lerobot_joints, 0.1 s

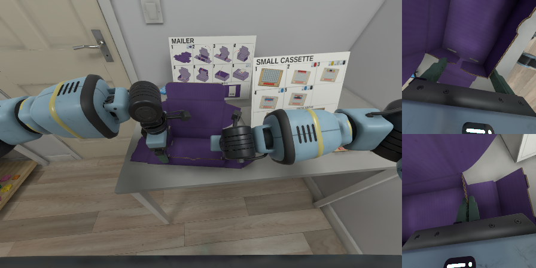R joints 121 29 -104 118 -135 81 -82, 534 -88 37, 60 -1 -80, 0 -100 0, 3. L joints 121 34 -90 110 80 -87 -9, 504 123 65, 15 0 -99, -98 -8 -15, 97. Torso joints 331. Base. Camera 216 0 449, 67 0 -74, 0 -100 0
{"right_j1.pos": 121.2, "right_j2.pos": 28.7, "right_j3.pos": -103.5, "right_j4.pos": 118.1, "right_j5.pos": -134.8, "right_j6.pos": 81.0, "right_j7.pos": -82.5, "right_grip.pos": 2, "left_j1.pos": 120.8, "left_j2.pos": 34.1, "left_j3.pos": -90.4, "left_j4.pos": 110.1, "left_j5.pos": 79.9, "left_j6.pos": -87.2, "left_j7.pos": -9.0, "left_grip.pos": 89, "t1.pos": 330.6, "forward.pos": 0.0, "left.pos": 0.0, "turn_left.pos": 0.0}

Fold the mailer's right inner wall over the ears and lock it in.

{"right_j1.pos": 120.8, "right_j2.pos": 28.6, "right_j3.pos": -103.8, "right_j4.pos": 117.8, "right_j5.pos": -134.5, "right_j6.pos": 80.6, "right_j7.pos": -82.7, "right_grip.pos": 3, "left_j1.pos": 121.1, "left_j2.pos": 33.8, "left_j3.pos": -89.9, "left_j4.pos": 108.4, "left_j5.pos": 81.3, "left_j6.pos": -87.5, "left_j7.pos": -11.3, "left_grip.pos": 88, "t1.pos": 330.3, "forward.pos": -0.1, "left.pos": 0.1, "turn_left.pos": 0.0}
